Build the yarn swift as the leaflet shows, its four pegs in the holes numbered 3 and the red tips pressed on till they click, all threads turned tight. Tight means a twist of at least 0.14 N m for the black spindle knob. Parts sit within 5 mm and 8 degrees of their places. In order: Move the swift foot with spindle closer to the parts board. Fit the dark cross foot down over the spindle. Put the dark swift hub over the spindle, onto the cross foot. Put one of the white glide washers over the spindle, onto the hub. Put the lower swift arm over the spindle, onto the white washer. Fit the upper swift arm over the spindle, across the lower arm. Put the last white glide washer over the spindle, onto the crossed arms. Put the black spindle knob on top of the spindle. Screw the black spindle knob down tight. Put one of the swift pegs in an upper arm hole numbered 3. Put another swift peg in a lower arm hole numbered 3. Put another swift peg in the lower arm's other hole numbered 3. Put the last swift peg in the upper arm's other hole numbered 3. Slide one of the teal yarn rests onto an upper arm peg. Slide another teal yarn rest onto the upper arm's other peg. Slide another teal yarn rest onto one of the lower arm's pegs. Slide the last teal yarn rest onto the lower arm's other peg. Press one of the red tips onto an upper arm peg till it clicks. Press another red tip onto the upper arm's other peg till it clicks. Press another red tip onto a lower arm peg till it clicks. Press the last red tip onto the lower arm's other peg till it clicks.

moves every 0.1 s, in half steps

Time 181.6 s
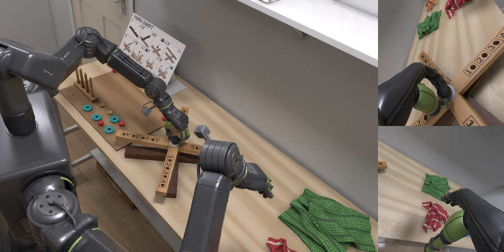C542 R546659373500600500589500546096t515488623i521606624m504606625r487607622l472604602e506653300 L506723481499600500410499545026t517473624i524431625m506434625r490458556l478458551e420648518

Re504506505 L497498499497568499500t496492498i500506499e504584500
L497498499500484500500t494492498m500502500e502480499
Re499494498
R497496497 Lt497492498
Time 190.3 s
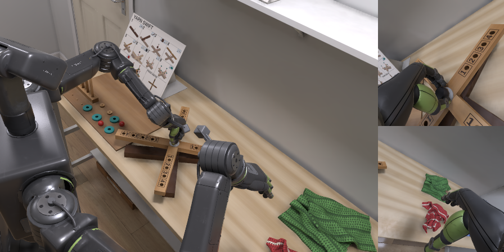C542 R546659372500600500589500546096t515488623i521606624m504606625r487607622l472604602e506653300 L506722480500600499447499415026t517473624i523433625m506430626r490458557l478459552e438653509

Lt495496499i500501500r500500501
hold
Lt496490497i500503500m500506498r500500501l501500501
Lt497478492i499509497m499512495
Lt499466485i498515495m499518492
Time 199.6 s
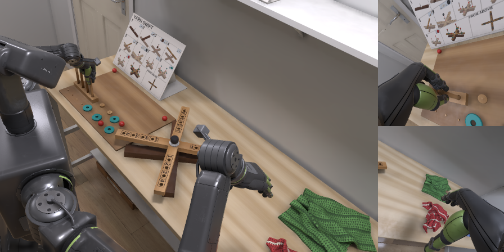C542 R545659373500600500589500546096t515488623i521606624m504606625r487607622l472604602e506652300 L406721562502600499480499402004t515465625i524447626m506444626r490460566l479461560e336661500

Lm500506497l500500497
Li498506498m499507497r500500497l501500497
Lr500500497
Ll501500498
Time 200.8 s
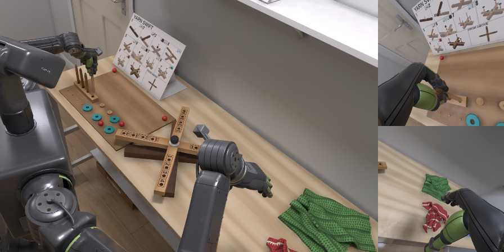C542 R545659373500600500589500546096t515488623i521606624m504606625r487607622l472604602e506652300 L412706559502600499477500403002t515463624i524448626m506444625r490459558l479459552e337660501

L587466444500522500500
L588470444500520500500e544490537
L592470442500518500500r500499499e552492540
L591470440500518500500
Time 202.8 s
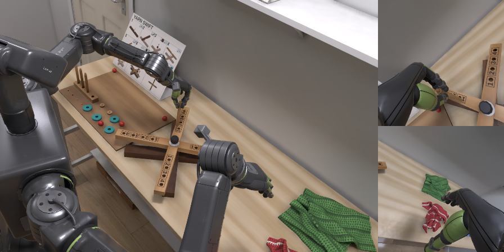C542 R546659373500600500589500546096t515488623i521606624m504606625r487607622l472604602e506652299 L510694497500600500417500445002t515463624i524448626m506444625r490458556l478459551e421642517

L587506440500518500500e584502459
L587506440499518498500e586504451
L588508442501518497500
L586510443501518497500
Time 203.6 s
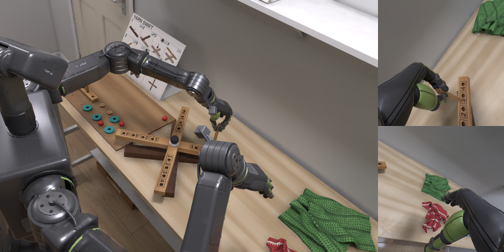C542 R546659372500600500589500546096t515488623i521606624m504606625r487607622l472604602e506653300 L546698474499600500405499468002t515463624i524448626m506444625r490458556l478459551e452646496

L514498491
hold
hold
hold
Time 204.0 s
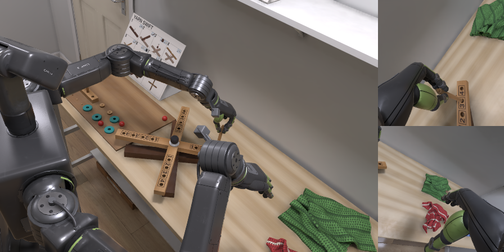C542 R546659373500600500589500546096t515488623i521606624m504606625r487607622l472604602e506653300 L548698473500600500405500469002t515463624i524448626m506444625r490458556l478459551e454647494

hold
hold
L495498503
hold
L495498503
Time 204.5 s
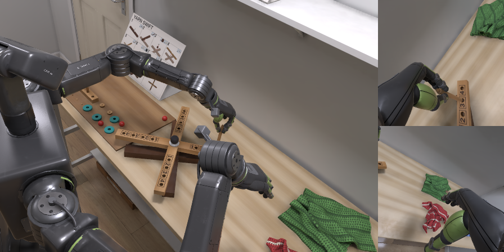C542 R546659372500600500589500546096t515488623i521606624m504606625r487607622l472604602e506653300 L548698473500600500405501469002t515463624i524448626m506444625r490458556l478459551e453647494

hold
hold
hold
L496500502499500498500
L495504504498500496500
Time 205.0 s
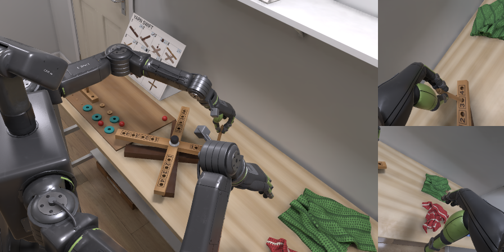C542 R546659372500600500589500546096t515488623i521606624m504606625r487607622l472604602e506653300 L548698473501600500405501469002t515463624i524448626m506444625r490458556l478459551e453647495

L494508505499500494500
L495510504
L496510502499500498500
L498508501e505498496
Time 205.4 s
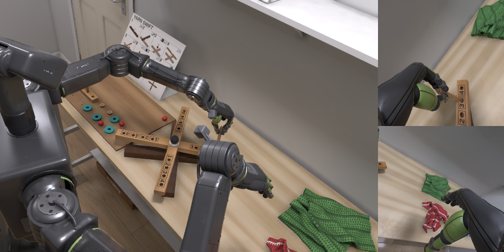C542 R546659373500600500589500546096t515488623i521606624m504606625r487607622l472604602e506653300 L547701474503600499405503469002t515463624i524448626m506444625r490458556l478459551e452648496

L497508499e505498496
L497508499
L496510502
L496510502
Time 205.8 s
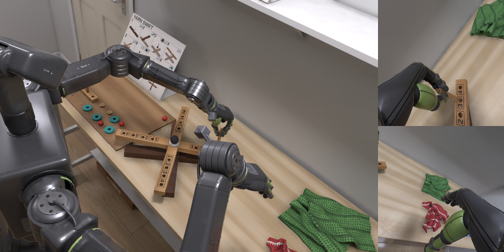C542 R546659372500600500589500546096t515488623i521606624m504606625r487607622l472604602e506653299 L548703473503600499405503469002t515463624i524448626m506444625r490458556l478459551e452649496

L496510502
L496510502
L496510502
L496506502
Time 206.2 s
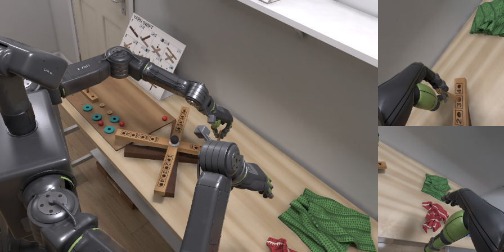C542 R546659372500600500589500546096t515488623i521606624m504606625r487607622l472604602e506653299 L547706474503600499405503469002t515463624i524448626m506444626r490458556l478459551e452650496

hold
L497498499
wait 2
Lt500494498i499503499m500504498
Lt500499500i500501500m500501500
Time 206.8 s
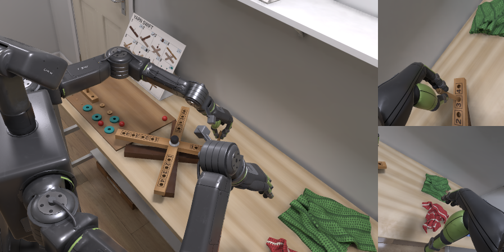C542 R546659372500600500589500546096t515488623i521606624m504606625r487607622l472604602e506653299 L548706473503600499405503469003t515464624i524447626m506444626r490458556l478459551e452650496

Lt500502500i500498500m500498500
Lt500504500i500495500m500496500
L496498502t500507500i500488500m500492500r500501502l500501501
Lt500507499i500488499m500492499r500503503l501503503
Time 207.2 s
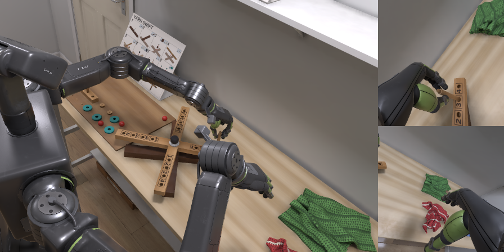C542 R546659372500600500589500546096t515488623i521606624m504606625r487607622l472604602e506653299 L547706473503600499405503469011t515467624i524442626m506440626r490458556l478459551e452650496

Lt500503500i500493500m500496500r500501506l500502505
Li500499500r500501504l500501503
L498488501t500503500i500497500m501497500r500500503l500500502
L498472501t500503500r500500502l501500502
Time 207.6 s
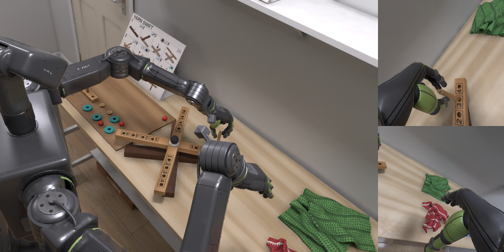C542 R546659372500600500589500546096t515488623i521606624m504606625r487607622l472604602e506653299 L548705474503600499405503469022t515472624i524435625m506435625r490460562l478461556e452650496

L493448503i500497500r500500502
L484428508m500499500r500500502
L464434521500496500500i500501500r500500502l500500502
L439464539500486500500i500501500r500500502e455472541
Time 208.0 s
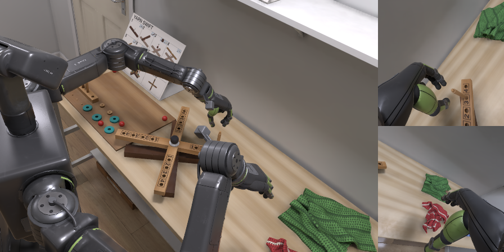C542 R546659372500600500589500546096t515488623i521606624m504606625r487607622l472604602e506653299 L543692476504600500406503467026t515474624i524433625m506433625r490460565l479461558e449644499

L420490555500480500500t500499500
L411502561500480500500r500500501l500500501
L410508562498480501500
L409510560498480501500e426500545
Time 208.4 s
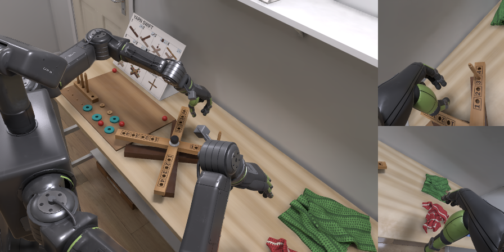C542 R546659373500600500589500546096t515488623i521606624m504606625r487607622l472604602e506652299 L524693489504600499412503453025t515473624i524433626m506433625r490460566l478461559e434643511

L407510561499480503500
L409508560501480502500
L410510562501480502500
L408510563500480500500
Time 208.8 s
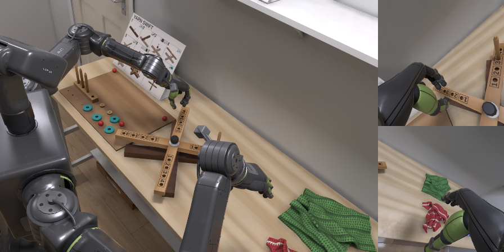C542 R546659372500600500589500546096t515488623i521606624m504606625r487607622l472604602e506652299 L504696502504600500420503440025t515473624i524433626m506433625r490460566l478461559e416644519

L409510560498482501500e411504522
L409508560499480503500
L409508560499480503500
L409508560501480502500
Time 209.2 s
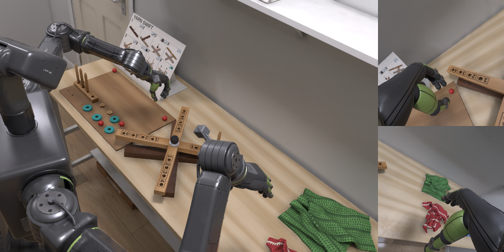C542 R546659373500600500589500546096t515488623i521606624m504606625r487607622l472604602e506653300 L485698515503600500430502429025t515473624i524433626m506433625r490460566l478461559e396646523

L409510560501480502500
L409508560500480500500
L409508560498482501500
L409510560499482503500
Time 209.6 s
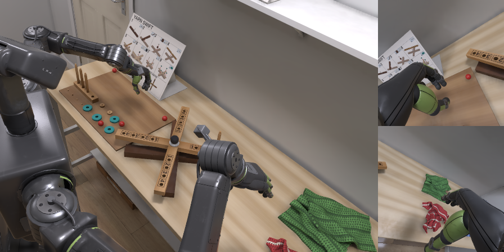C542 R546659373500600500589500546096t515488623i521606624m504606625r487607622l472604602e506653300 L465701528503600499441501419025t515473624i524433626m506433625r490460566l478461559e376650522

L406510559501480502500
L408508558501480502500
L410508557501480502500
L408508558498480501500
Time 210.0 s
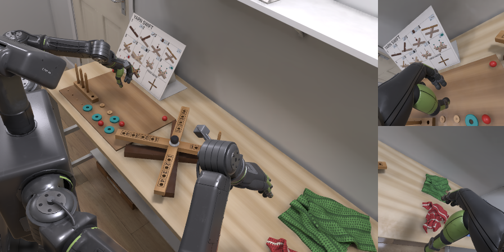C542 R546659373500600500589500546096t515488623i521606624m504606625r487607622l472604602e506653300 L446703540502600500453501411025t515473624i524433626m506433625r490460566l478461559e359654516

L408508558498480501500
L408510558501480502500e443516463
L408510558501480502500
L410508557500480500500
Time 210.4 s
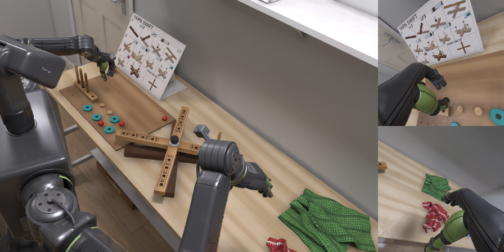C542 R545659373500600500589500546096t515488623i521606624m504606625r487607622l472604602e506652300 L426706553502600499467500406025t515473624i524433626m506433625r490460566l478461559e345657508

L409508556498480501500
L410508557500480500500
L414508553501482502500e473510475
L422506550501484502500e479514479
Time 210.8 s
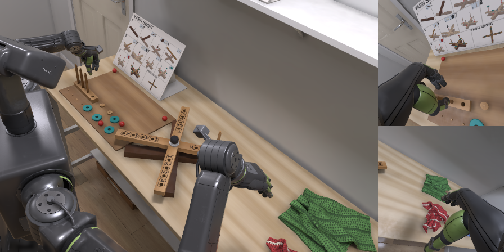C542 R545659373500600500589500546096t515488623i521606624m504606625r487607622l472604602e506653300 L408708566502600499481499402025t515473624i524433626m506433625r490460566l478461559e338658502

L435504541500486500500
L454502528500490500500
L474502514501494502500
hold
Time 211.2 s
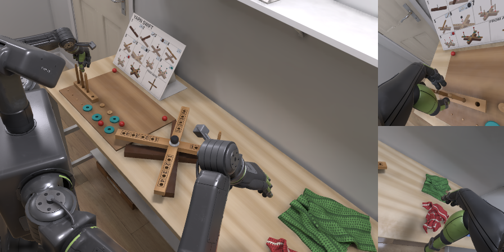C542 R545659373500600500589500546096t515488623i521606624m504606625r487607622l472604602e506652299 L399709571502600499487499401025t515473624i524433626m506433625r490460566l478461559e336660499

hold
hold
L499498498
L499500498
L498510496
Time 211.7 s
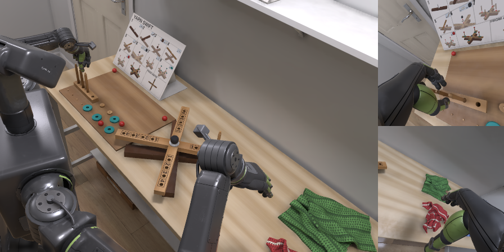C542 R545659373500600500589500546096t515488623i521606624m504606625r487607622l472604602e506652299 L399709571501600499487499401025t515473624i524433626m506433625r490460566l478461559e336659499

L500520496
L500530496
L500536496
L499534498
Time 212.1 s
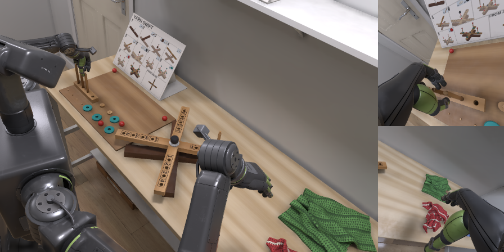C542 R545659373500600500589500546096t515488623i521606624m504606625r487607622l472604602e506652299 L399715571501600499487499401025t515473624i524433626m506433625r490460566l478461559e336659499

L499528498
L499520498
L501512497
L501504497
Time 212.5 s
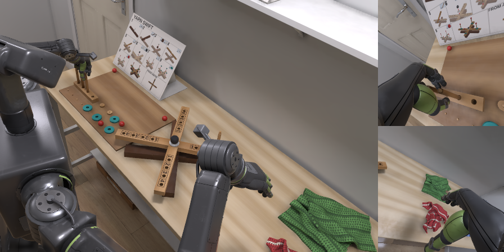C542 R545659373500600500589500546096t515488623i521606624m504606625r487607622l472604602e506652299 L399721571502600499487499401025t515473624i524433626m506433625r490460566l478461559e336659500

hold
L499498498
Lt500496500i500505500m500505500
hold
Lt500496500i500506500m500505500
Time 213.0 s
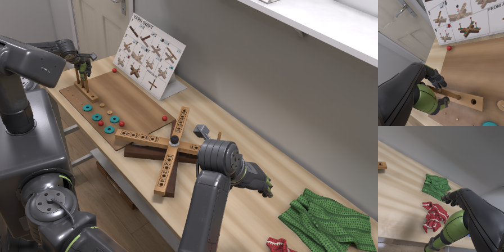C542 R545659373500600500589500546096t515488623i521606624m504606625r487607622l472604602e506652299 L399721571502600499487499401021t515471624i524435626m506435625r490460566l478461559e336659500

Lt500496500i500506500m500505500
Li500506500m500505500
Lt500497500i500506500m500505500
Lt500496500i500506500m500505500
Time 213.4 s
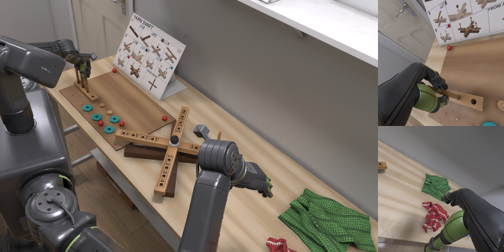C542 R545659373500600500589500546096t515488623i521606624m504606625r487607622l472604602e506652299 L399721571502600499487499401009t515467624i524443626m506442625r490460566l478461559e336659500

Li500506500m500505500
Lt500501500m500505500
Lt500497499i499503499m500502499
Lt501491497i499503498m500502498r500500498l500499498
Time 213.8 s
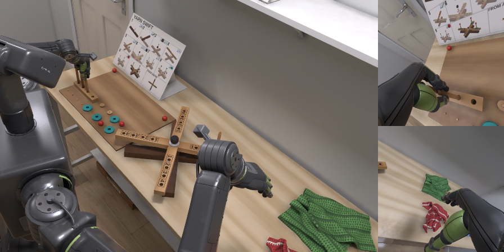C542 R545659373500600500589500546096t515488623i521606624m504606625r487607622l472604602e506652299 L399721571502600499487499401005t515467625i524448626m506446626r490460566l478461559e336659500

Lt501486495i499503497m500503497r500500497l501500497
Lt501487496i499504498l501499497
Li498505498m499506497r500500497l501499497
Lt501490497r500500497
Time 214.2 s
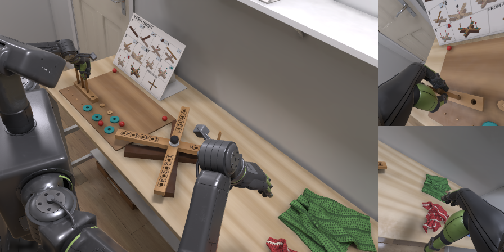C542 R545659373500600500589500546096t515488623i521606624m504606625r487607622l472604602e506652299 L399721571502600499487499401003t515463623i524447625m507444625r490460563l479460556e336659500

Lm499507497l500500498
Lr500500497l500500498
hold
Lr500499497l500499498
L503498497
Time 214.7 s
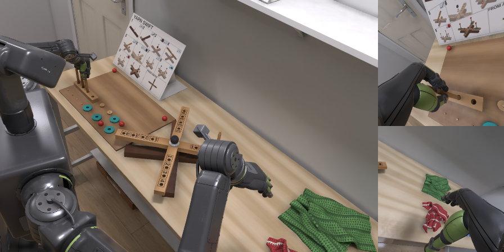C542 R545659373500600500589500546096t515488623i521606624m504606625r487607622l472604602e506652299 L399721571502600499487499401003t515464624i523447625m506445625r490460559l479460553e336659500

hold
Lr499499499l500499499
L501496497
hold
Lr500499499l500500499
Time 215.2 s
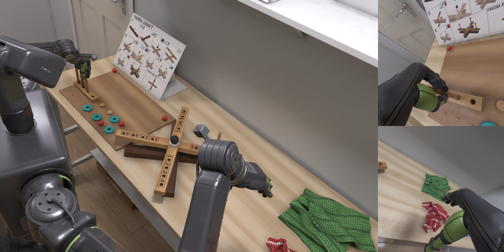C542 R545659373500600500589500546096t515488623i521606624m504606625r487607622l472604602e506652299 L399721570502600499487499401003t515464624i523447625m506445625r490458557l478458552e336659500

L499488498
L499470498
L506448495e499508498
L519426489
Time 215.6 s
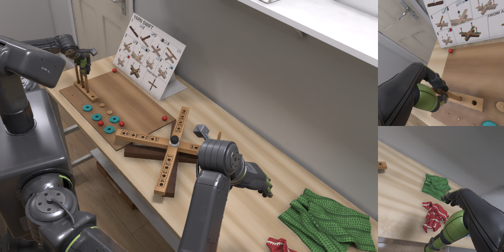C542 R545659373500600500589500546096t515488623i521606624m504606625r487607622l472604602e506652299 L400715570502600499487499401003t515464624i523447625m506445625r490458556l478458551e336659500

L544422480500506500500
L573436466500516500500
L592452460500522500500
L598460459500520500500
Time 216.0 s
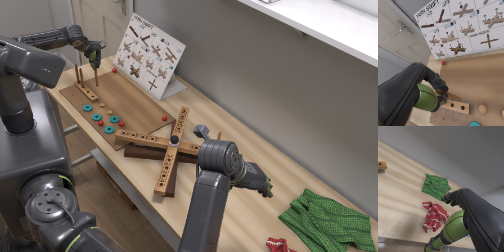C542 R545659373500600500589500546096t515488623i521606624m504606625r487607622l472604602e506652299 L416701563501600499476500403003t515464624i523447625m506445625r490458556l478458551e340658504

L600466458500518500500
L599470456500518500500
L602476455500520500500t500490497r500499499
L601480456500522500500
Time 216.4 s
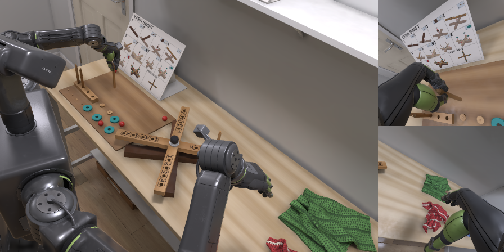C542 R545659373500600500589500546096t515488623i521606624m504606625r487607622l472604602e506652300 L438695554501600500462500407003t515464624i523448625m506445625r490457556l478458551e352654513

L601486456500522500500
L602492455500522500500
L602494455499522498500
L602496453499522498500
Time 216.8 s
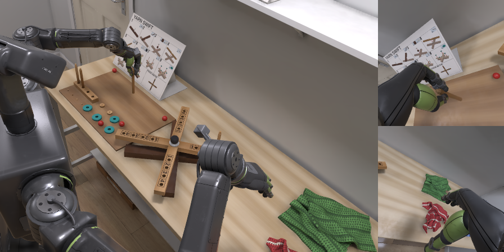C542 R546659373500600500589500546096t515488623i521606624m504606625r487607622l472604602e506652300 L457694546500600499449500414003t515464624i523448625m506445625r490457556l478458551e368651520

L600498454500522500500e584482519
L602500453502524499500e588478514
L601500456501522497500
L602502453499522498500
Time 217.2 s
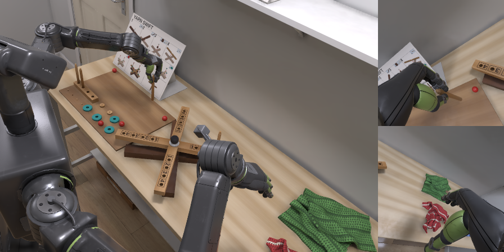C542 R546659373500600500589500546096t515488623i521606624m504606625r487607622l472604602e506653299 L482694536500600499434500425003t515464624i523448625m506445625r490457556l478458551e387647523

L600506454500520500500
L598510455502518499500
L596512455501518497500
L587512460499518498500
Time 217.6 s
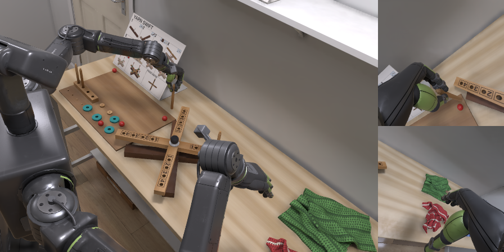C542 R546659373500600500589500546096t515488623i521606624m504606625r487607622l472604602e506653299 L504697526500600499424500435003t515464624i523448625m506445625r490457556l478458551e407647522

L571508467500514500500e571498482
L549506477502510499500e551496485
L527502487501506497500
L508500494
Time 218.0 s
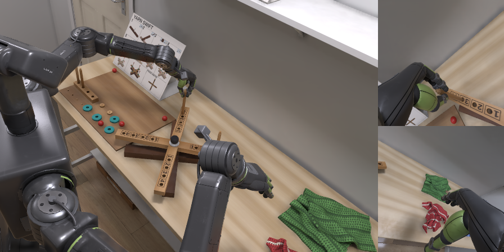C542 R546659373500600500589500546096t515488623i521606624m504606625r487607622l472604602e506652299 L514698522500600500420500440003t515464624i523448625m506445625r490457556l478458551e418646519

hold
hold
L498498501500500500500
hold
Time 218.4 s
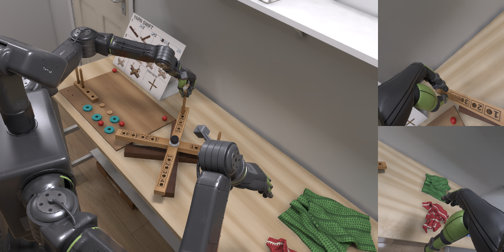C542 R546659373500600500589500546096t515488623i521606624m504606625r487607622l472604602e506652299 L514698522500600500420500440003t515464624i523448625m506445625r490457556l478458551e418647519

L497498499
hold
hold
L496502500499500498500
L494506501500500496500
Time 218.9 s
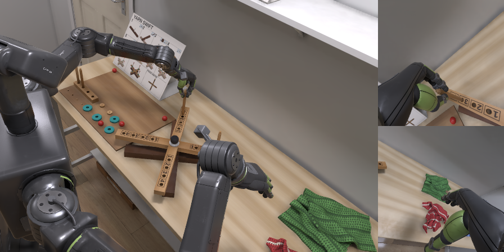C542 R546659373500600500589500546096t515488623i521606624m504606625r487607622l472604602e506652299 L513699522501600499420500440003t515464624i523448625m506445625r490457556l478458551e418647519

L492510502
L494510501t500490497i499504499
L497510499
L500510500
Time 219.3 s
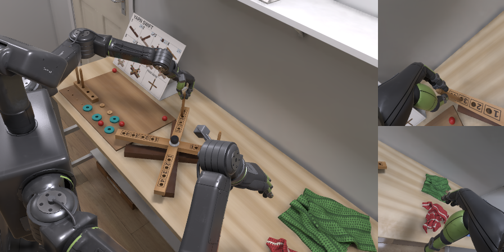C542 R546659373500600500589500546096t515488623i521606624m504606625r487607622l472604602e506652299 L513701522502600500420501440003t515464624i523448626m506445625r490457556l478458551e416648520

L500510500
L497508499
L497508499
L497510499
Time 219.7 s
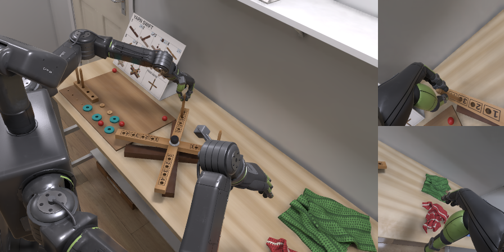C542 R546659373500600500589500546096t515488623i521606624m504606625r487607622l472604602e506652299 L513704522502600500420501440003t515464624i523448626m506445625r490457556l478458551e417649520

L497510499
L497512499
L497512499
L497498499
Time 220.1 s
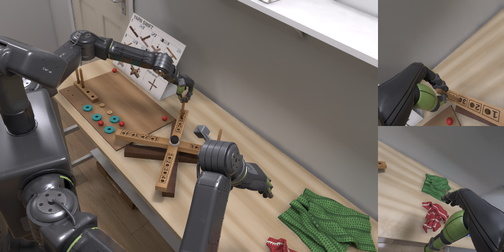C542 R546659372500600500589500546096t515488623i521606624m504606625r487607622l472604602e506652299 L513705522502600500420502440002t515464624i523448626m506445625r490457556l478458551e417650520

hold
L498498501
hold
hold
hold
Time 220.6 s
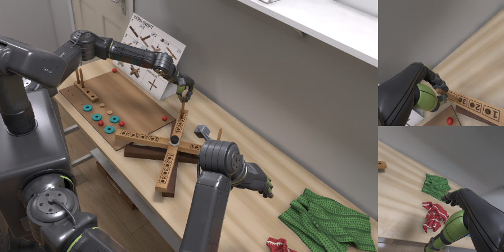C542 R546659373500600500589500546096t515488623i521606624m504606625r487607622l472604602e506652299 L513705522502600500420501440002t514464624i523448626m506445625r490457556l478458551e417650520

hold
L498492501
L498484501
L497474499
L496472500
